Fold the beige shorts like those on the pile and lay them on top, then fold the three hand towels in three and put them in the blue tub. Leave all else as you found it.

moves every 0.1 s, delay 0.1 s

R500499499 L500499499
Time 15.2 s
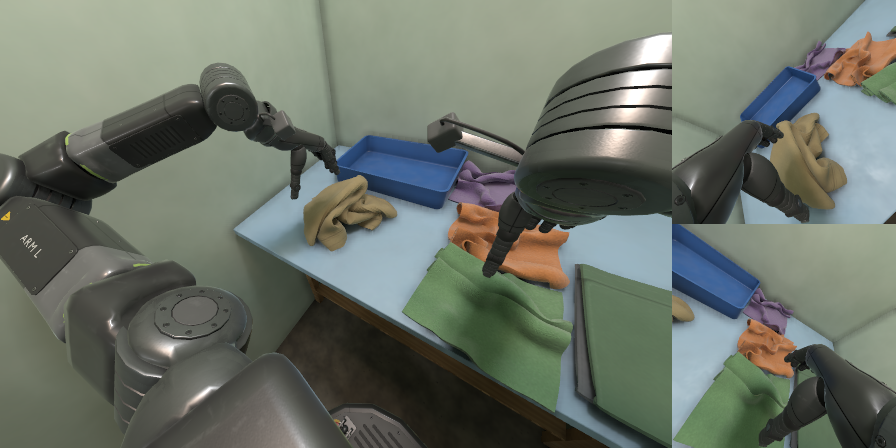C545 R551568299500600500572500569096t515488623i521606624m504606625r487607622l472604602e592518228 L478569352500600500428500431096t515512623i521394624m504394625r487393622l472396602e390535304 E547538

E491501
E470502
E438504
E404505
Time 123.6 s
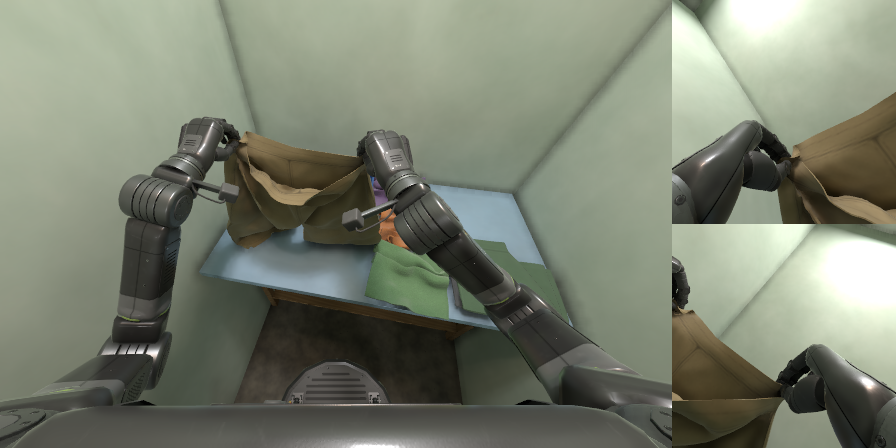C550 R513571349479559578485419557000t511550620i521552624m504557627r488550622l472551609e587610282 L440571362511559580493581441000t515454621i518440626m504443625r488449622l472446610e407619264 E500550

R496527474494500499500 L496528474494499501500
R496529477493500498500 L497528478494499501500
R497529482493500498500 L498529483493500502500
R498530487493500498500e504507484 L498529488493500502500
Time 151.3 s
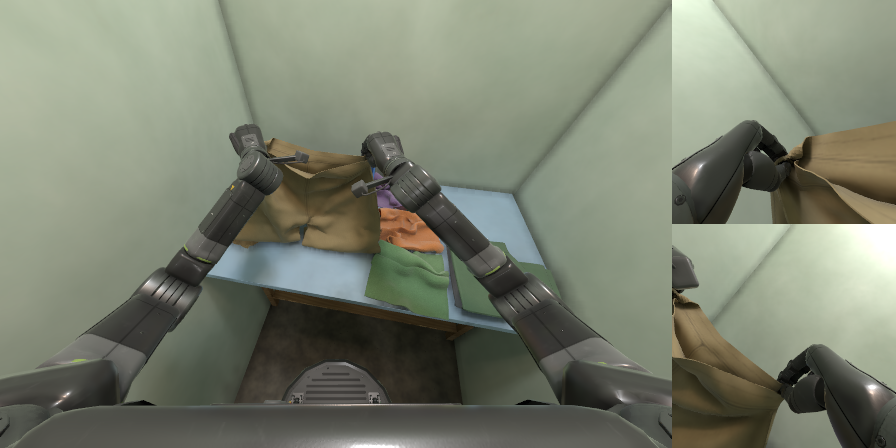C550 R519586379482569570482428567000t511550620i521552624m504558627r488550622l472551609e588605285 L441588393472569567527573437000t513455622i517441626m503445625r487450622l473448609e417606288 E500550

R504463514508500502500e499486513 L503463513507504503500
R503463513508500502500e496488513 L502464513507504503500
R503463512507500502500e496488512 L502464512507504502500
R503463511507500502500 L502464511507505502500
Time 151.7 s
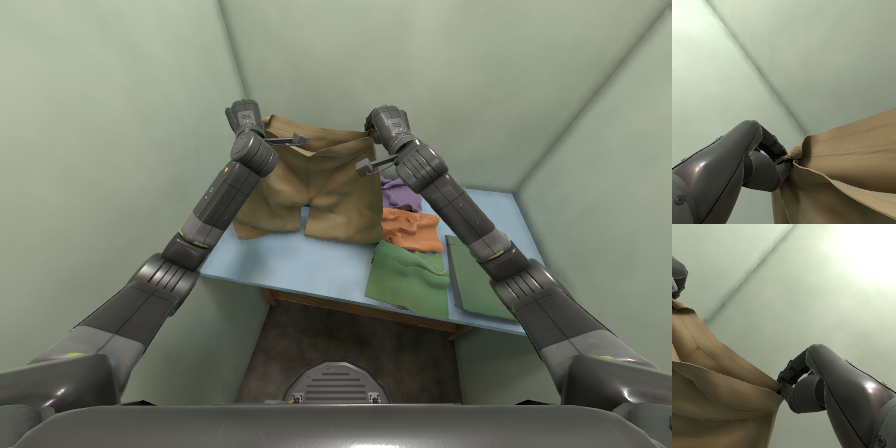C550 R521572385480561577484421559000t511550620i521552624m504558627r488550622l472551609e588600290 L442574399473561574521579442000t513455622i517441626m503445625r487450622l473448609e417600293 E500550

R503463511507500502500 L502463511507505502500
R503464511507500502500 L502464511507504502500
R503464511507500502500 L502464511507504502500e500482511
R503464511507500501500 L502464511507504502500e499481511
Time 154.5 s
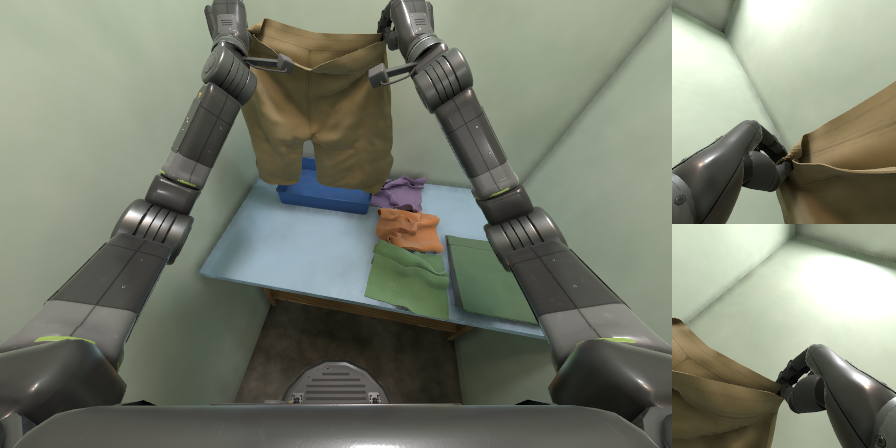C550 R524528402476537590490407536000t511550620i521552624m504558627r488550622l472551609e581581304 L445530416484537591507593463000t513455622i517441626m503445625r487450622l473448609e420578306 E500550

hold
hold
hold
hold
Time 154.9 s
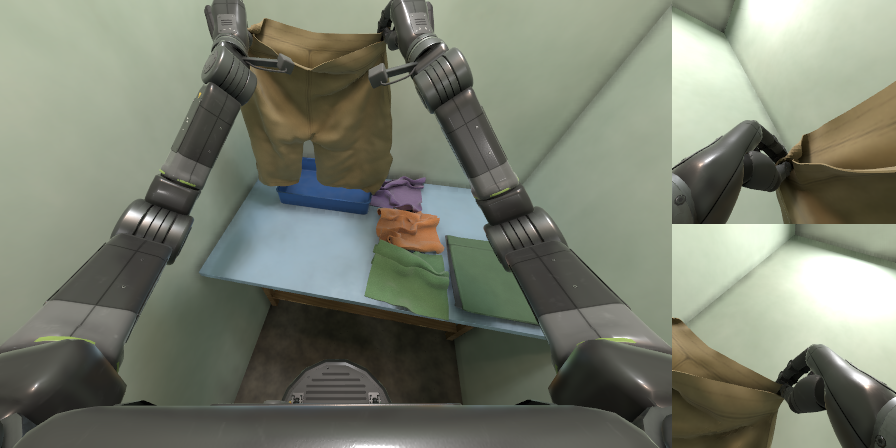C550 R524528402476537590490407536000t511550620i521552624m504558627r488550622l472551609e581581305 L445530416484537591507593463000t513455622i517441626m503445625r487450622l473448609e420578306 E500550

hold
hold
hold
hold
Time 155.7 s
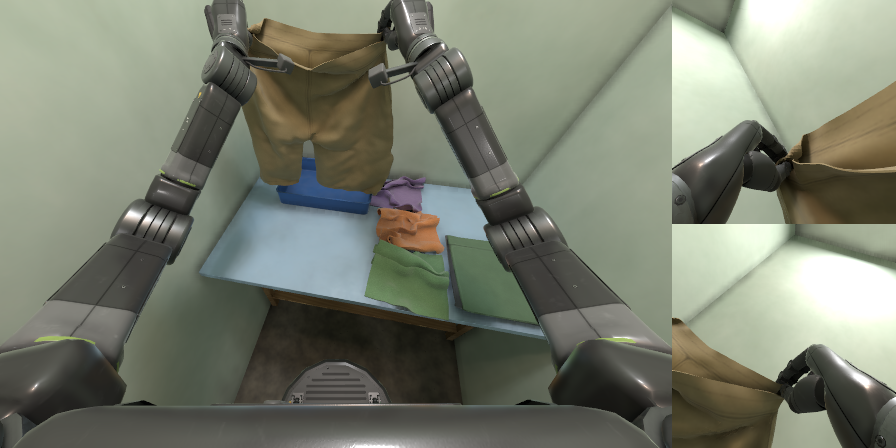C550 R524528402476537590490407536000t511550620i521552624m504558627r488550622l472551609e581581304 L445530416484537591507593463000t513455622i517441626m503445625r487450622l473448609e420578306 E500550

hold
hold
hold
hold
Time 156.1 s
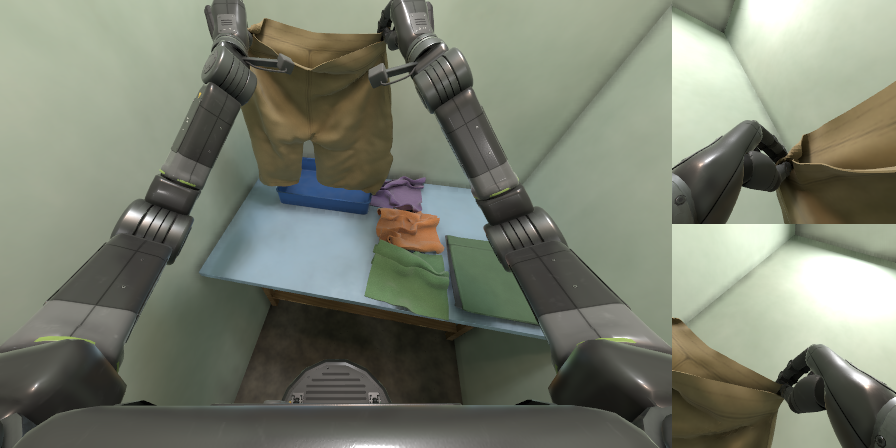C550 R524528402476537590490407536000t511550620i521552624m504558627r488550622l472551609e581581304 L445530416484537591507593463000t513455622i517441626m503445625r487450622l473448609e420578306 E500550

hold
hold
hold
hold
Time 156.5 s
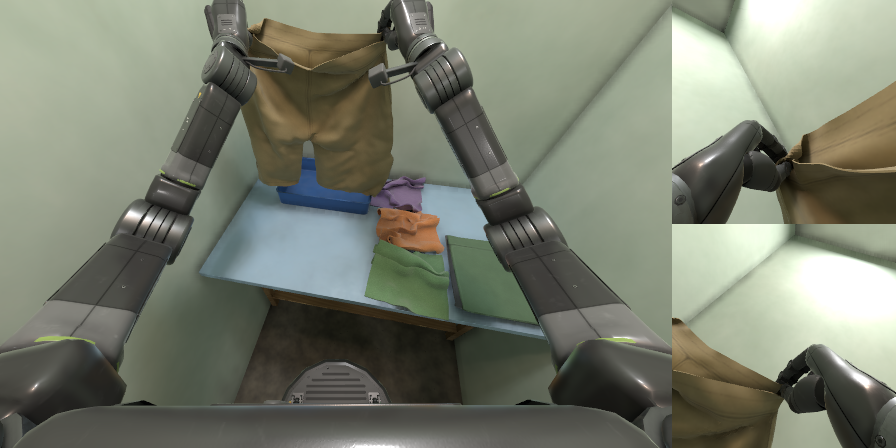C550 R524528402476537590490407536000t511550620i521552624m504558627r488550622l472551609e581581304 L445530416484537591507593463000t513455622i517441626m503445625r487450622l473448609e420578306 E500550

hold
hold
hold
hold
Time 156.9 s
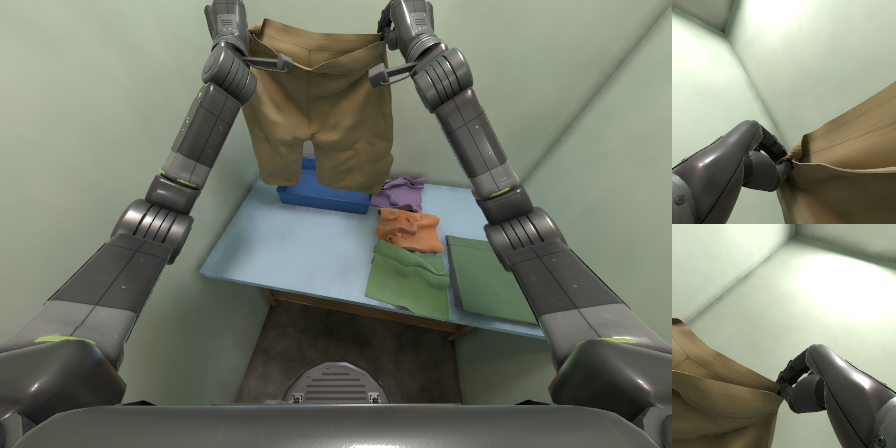C550 R524528402476537590490407536000t511550620i521552624m504558627r488550622l472551609e581581304 L445530416484537591507593463000t513455622i517441626m503445625r487450622l473448609e420578306 E500550

hold
hold
hold
hold
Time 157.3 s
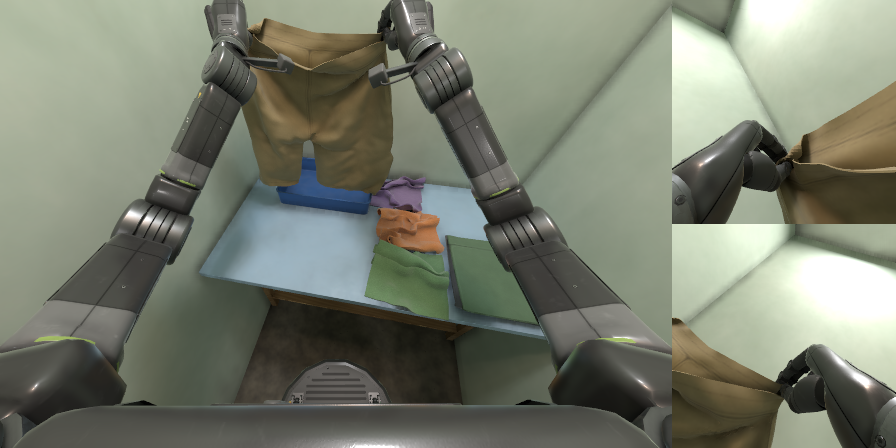C550 R524528402476537590490407536000t511550620i521552624m504558627r488550622l472551609e581581304 L445530416484537591507593463000t513455622i517441626m503445625r487450622l473448609e420578306 E500550

hold
hold
hold
hold
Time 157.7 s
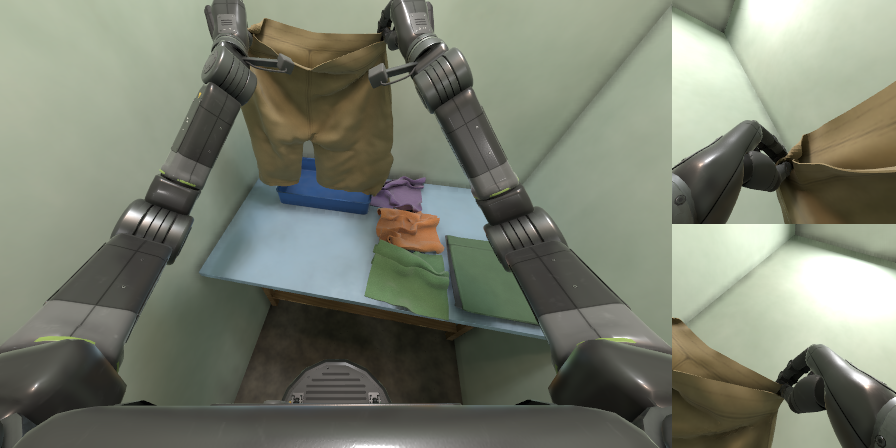C550 R524528402476537590490407536000t511550620i521552624m504558627r488550622l472551609e581581304 L445530416484537591507593463000t513455622i517441626m503445625r487450622l473448609e420578306 E500550

hold
R502502505 L502504505
R504506512499500500500 L503510512499500500500e507497503
R506513519 L505519520498500500500e512497504
R508517523498500499500 L506525523e516498505
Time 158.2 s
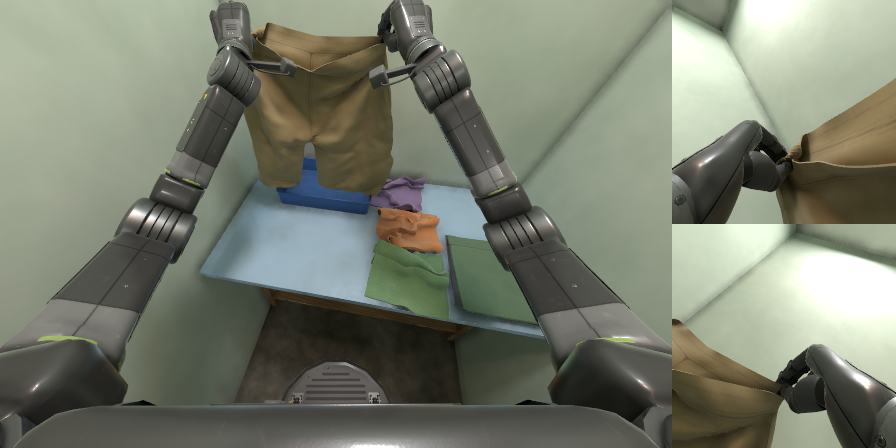C550 R525530405476538589490407537000t511550620i521552624m504558627r488550622l472551609e580581305 L446533419484538591507592462000t513455622i517441626m503445625r487450622l473448609e421578307 E500550

R507522520498500499500 L506531520498500500500
R505523514498500499500 L504532514498500500500
R502527506498500500500 L501533506497500500500
R501530500497500499500e502512495 L499535500497500500500
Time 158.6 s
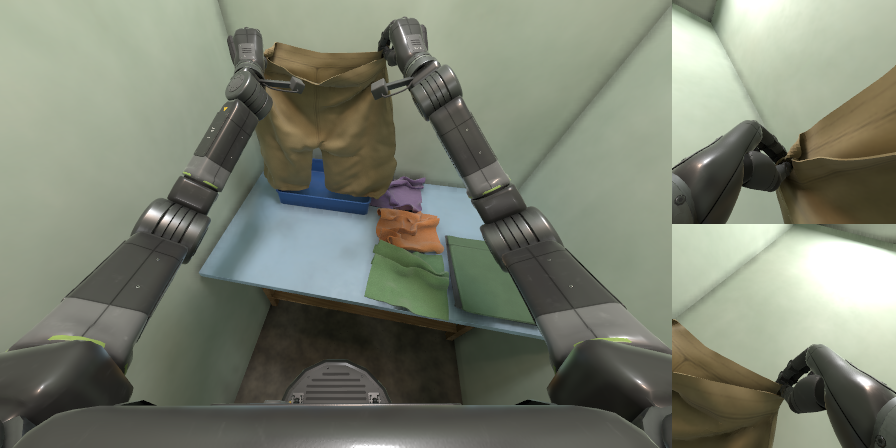C551 R527540413477541588489409539000t511550620i521552624m504558627r488550622l472551609e579581304 L448546427484541590507591460000t513455622i517441626m503445625r487450622l473448609e426579307 E500550

R500535497497500499500e503515493 L499538497497501499500
R500538497496500499500e502517491 L499540497497501499500
R500539497496500499500 L499540497496502499500
R500538497496500499500 L499539497495502500500
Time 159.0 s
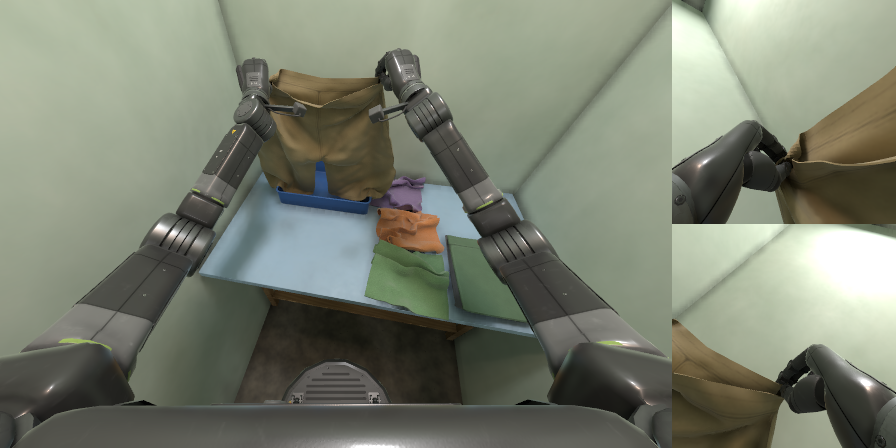C550 R527554413477545586488411544000t511550620i521552624m504558627r488550622l472551609e580587302 L448561427485545588507589456000t513455622i517441626m503445625r487450622l473448609e427586305 E500550

R499534496496500499500 L498535496495502500500
R499529494495500499500 L498529495495501499500
R498525488495500499500 L497525489495501499500
R497522482495500498500 L496522482495501499500e484511489
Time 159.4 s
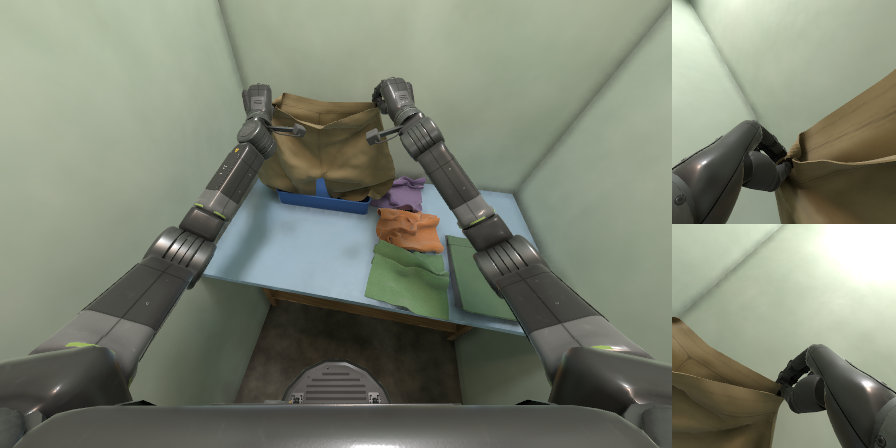C550 R527568411478551583487414549000t511550620i521552624m504558627r488550622l472551609e580594298 L448575425488551585507586449000t513455622i517441626m503445625r487450622l473448609e426592301 E500550

R496520472494500498500 L495519473495502500500
R494516466494500498500 L493517467494502499500
R493514462494500499500 L493515464494502499500
R494511465495500499500e511509487 L494511467494501500500
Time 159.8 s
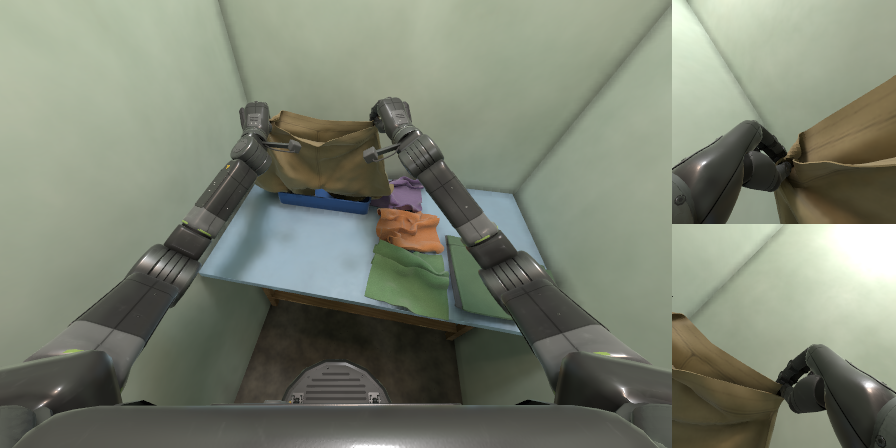C550 R525576400479557579485418555000t511550620i521552624m504558627r488550622l472551609e584599293 L446584415490557581507582443000t513455622i517441626m503445625r487450622l473448609e418598295 E500550

R495507471496500499500 L495506473496501500500
R497504479497500499500 L497503480497501500500
R498501488 L498501489498500500500
hold
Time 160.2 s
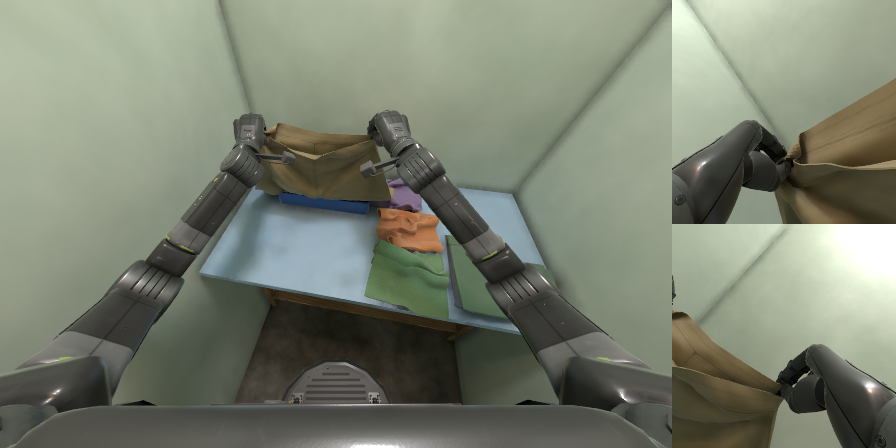C550 R523579390480561576484421559000t511550620i521552624m504558627r488550622l472551609e587603289 L444587406492561579506579439000t513455622i517441626m503445625r487450622l473448609e410601289 E500550

R500499499
hold
hold
hold
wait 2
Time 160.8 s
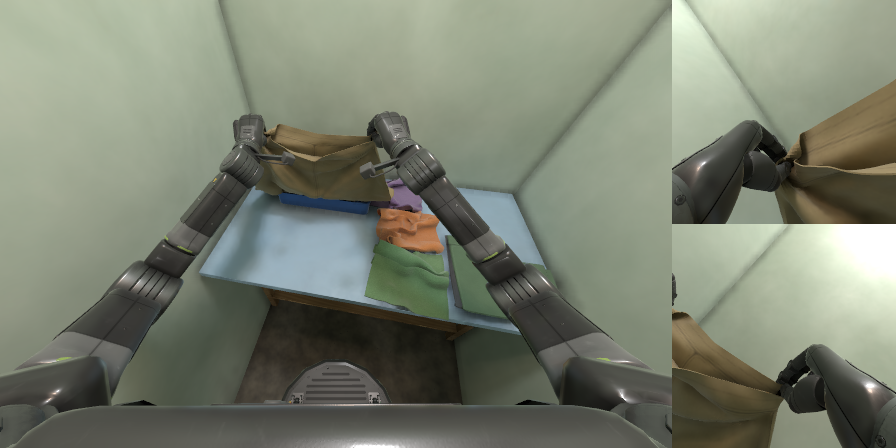C550 R523580390480562576484421560000t510550620i521552624m504558627r488550622l472551609e587603288 L444587405491562578506579438000t513455622i517441626m503445625r487450622l473448609e409601288 E500550

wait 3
Le503503500
Le514512498
Le525519496
Le532522495
Le535520495
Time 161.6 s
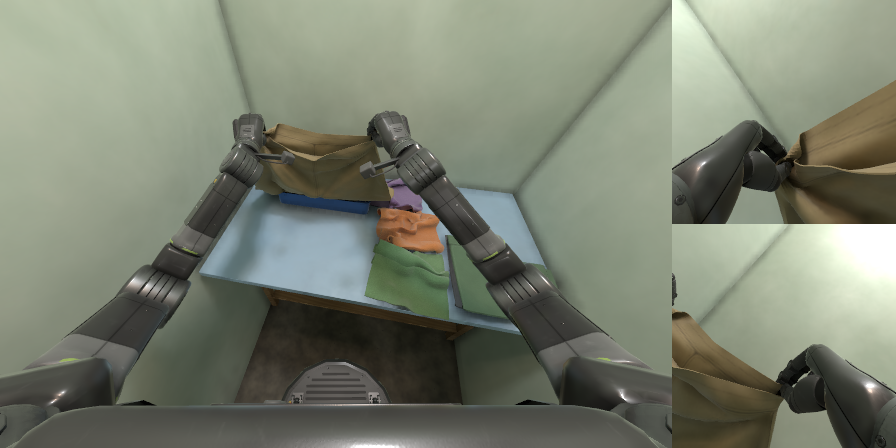C550 R523579390480562576484421560000t511550620i521552624m504558627r488550622l472551609e587603288 L444587405491562578506578438000t513456622i517441626m503445625r487450622l473448609e414605288 E500550

Le536517495
L500498499e537514496
Le538512497
Le530508498
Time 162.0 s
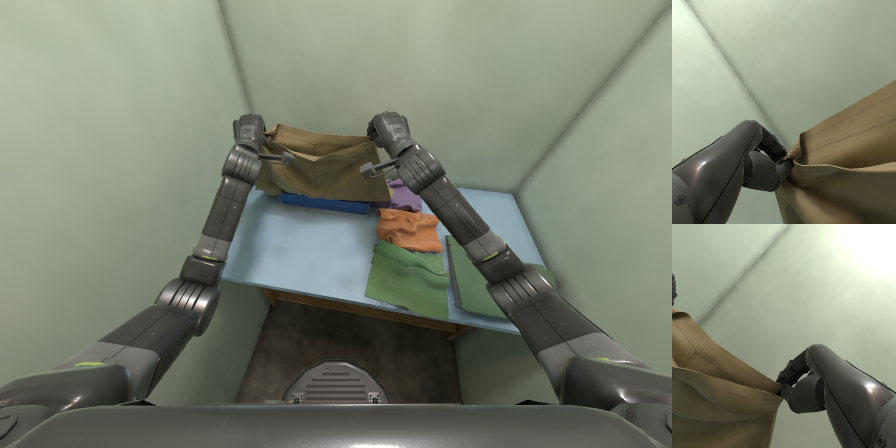C550 R523580390480562576484421560000t510550620i521552624m504558627r488550622l472551609e587603288 L444587405491562578506578438000t514456622i517441626m503445625r487450622l473448609e428612286 E500550

hold
hold
hold
hold
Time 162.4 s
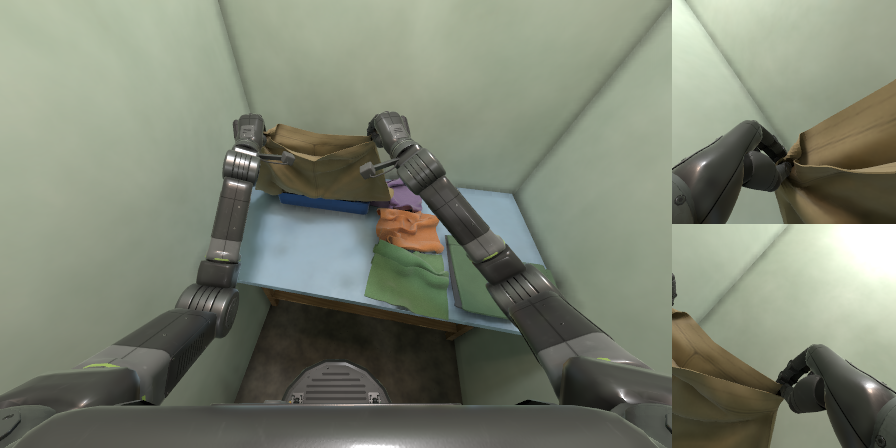C550 R523580390480562576484421560000t510550620i521552624m504558627r488550622l472551609e587603288 L444587405491562578506578438000t514456622i517441626m503445625r487450622l473448609e435614285 E500550

hold
hold
R499500492499500500500 L498499492e492501497
R498501484498500500500 L497501485499500500500e482503493
R496503475497500499500 L495503477497500500500e475505488
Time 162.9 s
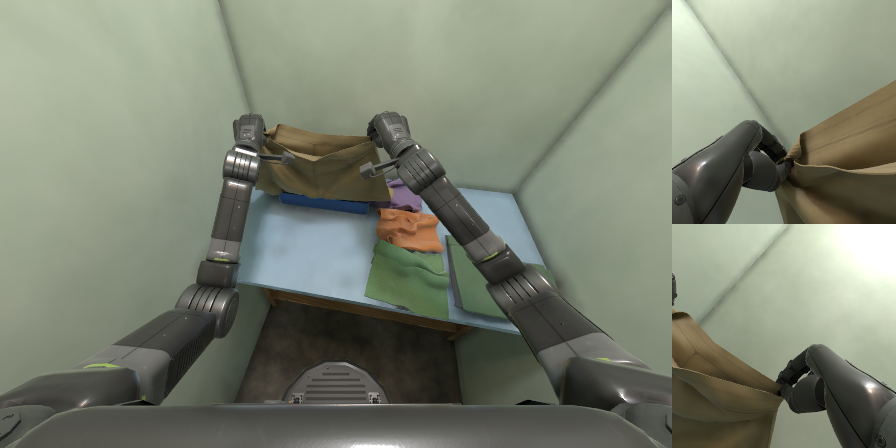C550 R523580389480562576484421560000t510550620i521552624m504558627r488550622l472551609e587603288 L444587405491562578506579438000t513456622i517441626m503445625r487450622l473448609e434614285 E500550

R494505469496499499500 L495505472496500499500e478507485
R493507467496499499500 L494506469495500499500e484509483
R494509467496500499500 L495508469495500499500
R495510468495500499500 L494509471495500500500
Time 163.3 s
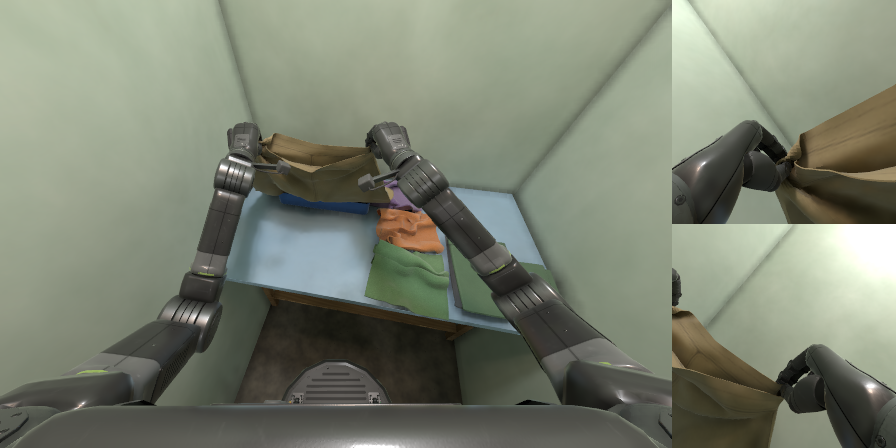C550 R521582379480566573483424563000t510550620i521552624m504558627r488550622l472551609e590606284 L442589395492566575507576435000t514456622i517441626m503445625r487450622l473448609e426618279 E500550

R495511470495500499500 L495510473495500499500
R494511471495500498500 L494511474495500499500
R494513471495500498500 L495511474495501499500
R495513472495500499500 L495512474495500500500
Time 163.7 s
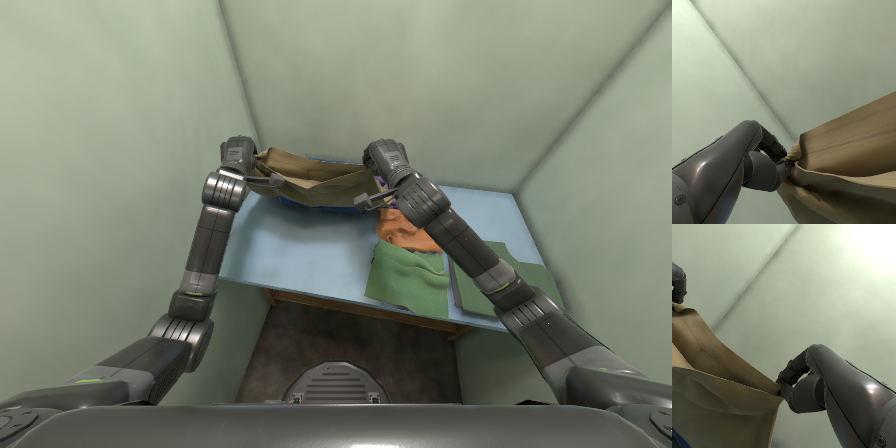C550 R519587367481570569482429568000t510550620i521552624m504558627r488550622l472551609e590609280 L440594384493570571508571430000t514456622i517441626m503445625r487450622l473448609e423621271 E500550

R495515473495500499500e503506490 L495513475495500500500
R495516474495500499500 L496514476495500500500
R496517474495500498500 L496515477495501500500
R495520474494500498500 L496517478494501500500
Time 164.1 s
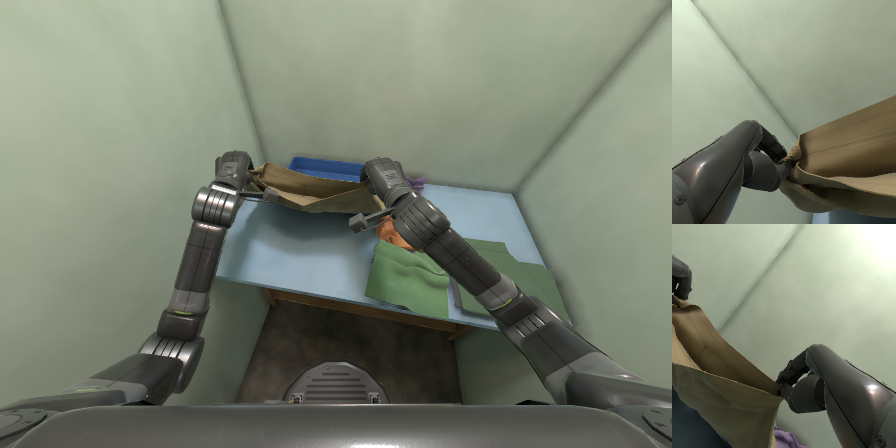C550 R517593357483575564481434572000t510550620i521552624m504558627r488550622l472551609e591612276 L438599374493575566508566426000t514456622i517441626m503445625r487450622l473448609e419624264 E500550

R496520475494500498500 L496519478494501499500
R496522476494500499500 L496521479494501499500
R496524477494499499500 L496522479494502500500
R496526479494500499500 L496522481494502500500
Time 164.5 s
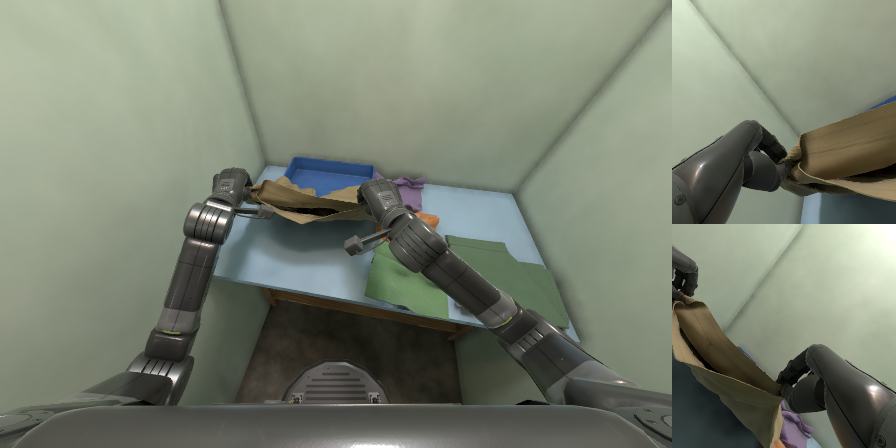C550 R515602347484580558479440577000t510551620i521552624m504558627r488550622l472551609e591616270 L437608366495580560507560421000t514456622i517441626m503445625r487450622l473448609e416626256 E500550

R496526480495500498500 L497523482495502500500
R496527481495500498500e501506485 L497524484495501499500
R497527483494500498500 L497525485494502499500
R498528485494500499500 L497525487494502500500
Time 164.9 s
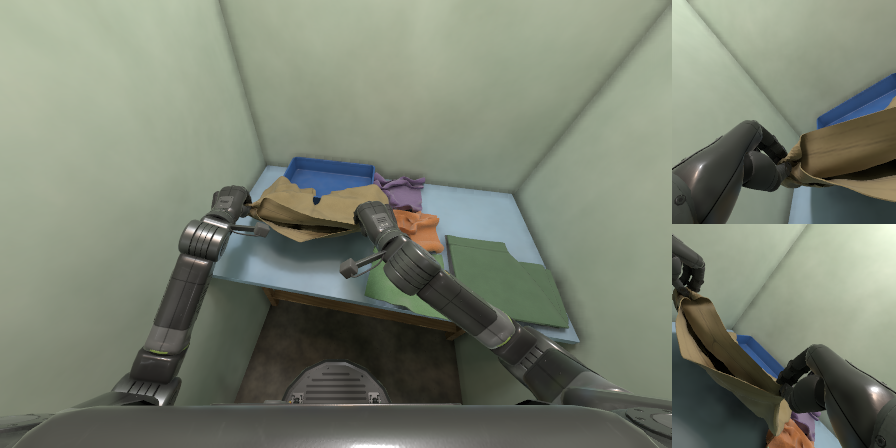C550 R514613339486584552478446581000t510551620i521552624m504558627r488550622l472551609e591619264 L436617359496584554506554416000t514456622i516441626m503445625r487450622l473448609e413627248 E500550

R498528487495500499500 L498526489494502500500
R498529488495500499500 L498527490494501500500
R499529490495500499500 L498527492494501500500
R499530491495500499500 L499528493494502500500
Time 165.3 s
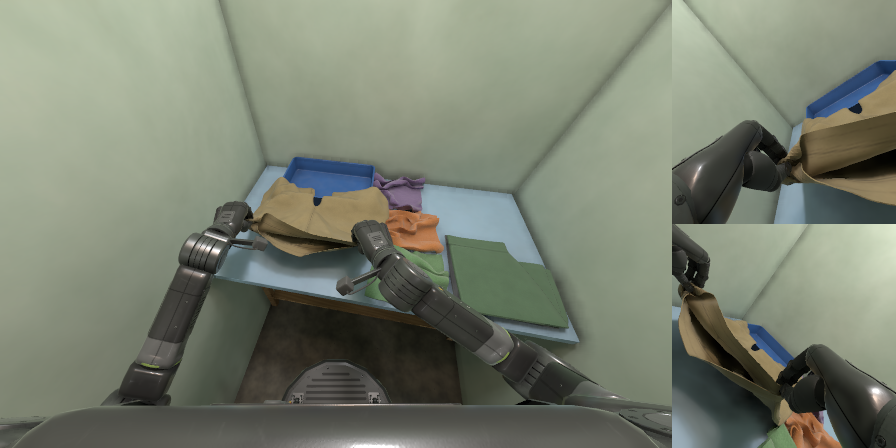C550 R513625333488588546477453585000t510551620i521552624m504558627r488550622l472551609e591622258 L435628354498588547504547412000t514456622i516441626m503445625r487450622l473448609e411627241 E500550

R499531492495500498500e501503490 L499529494494502500500e492498492
R498532492495500498500e501502491 L499529493494502500500
R498531492496500499500e501503490 L498527493494502500500
R499531490496500499500 L499527492494502500500
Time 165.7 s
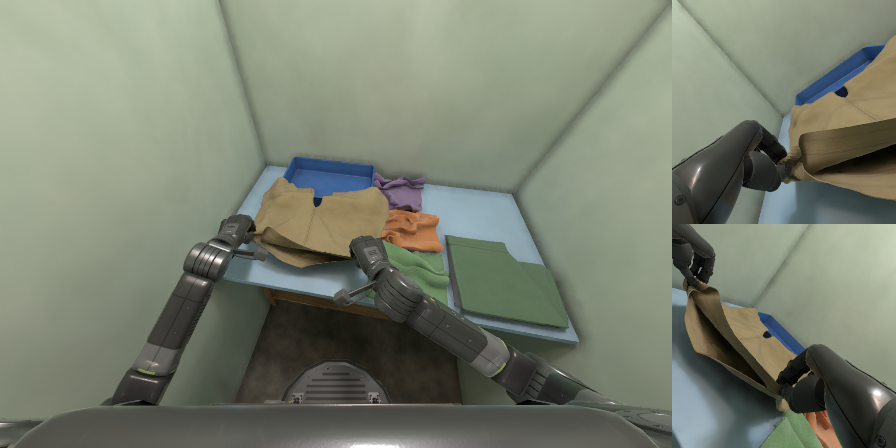C550 R512637330489591540476459588000t510551620i521552624m504558627r488550622l472551609e591623253 L434640351499592540502540409000t514456622i516441626m503445625r487450622l473448609e409627238 E500550

R499531488496500499500 L498526490494502500500
R498529487497500499500 L498524488494502500500
R498529486 L497523487494502500500
R498526486498500500500 L498520487494502500500
